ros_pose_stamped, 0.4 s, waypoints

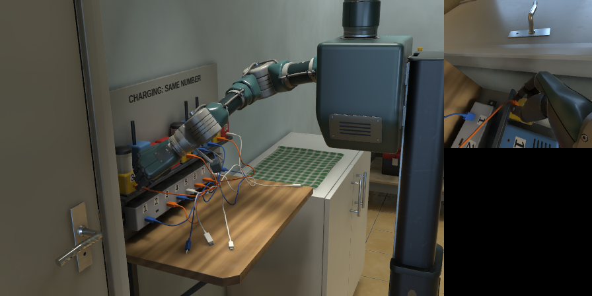R 558 115 181, 68 -17 -72, 22 97 -2, 0, tips 15 37 125, 17 57 126, 6 45 62, -10 43 56, -22 42 51. Base. Camera -146 1043 625, 43 -85 -29, -90 -44 -3
pose: {position: {x: 0.5578, y: 0.1153, z: 0.1809}, orientation: {x: 0.101, y: 0.921, z: -0.051, w: 0.373}}
gripper: {position: 0.0000}
thumb: {thumb_x: 0.0149, thumb_y: 0.0365, thumb_z: 0.1246}
index: {index_x: 0.0172, index_y: 0.0572, index_z: 0.1260}
middle: {middle_x: 0.0064, middle_y: 0.0454, middle_z: 0.0625}
ring: {ring_x: -0.0099, ring_y: 0.0429, ring_z: 0.0559}
little: {little_x: -0.0219, little_y: 0.0421, little_z: 0.0506}
base: {forward: 0.0000, left: 0.0000, turn_left: 0.000}

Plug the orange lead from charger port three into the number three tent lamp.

pose: {position: {x: 0.5623, y: 0.1127, z: 0.1816}, orientation: {x: 0.088, y: 0.929, z: -0.047, w: 0.358}}
gripper: {position: 0.0003}
thumb: {thumb_x: 0.0220, thumb_y: 0.0745, thumb_z: 0.1036}
index: {index_x: 0.0242, index_y: 0.0202, index_z: 0.1040}
middle: {middle_x: 0.0064, middle_y: 0.0445, middle_z: 0.0629}
ring: {ring_x: -0.0100, ring_y: 0.0432, ring_z: 0.0559}
little: {little_x: -0.0215, little_y: 0.0421, little_z: 0.0505}
base: {forward: 0.0002, left: 0.0000, turn_left: 0.000}
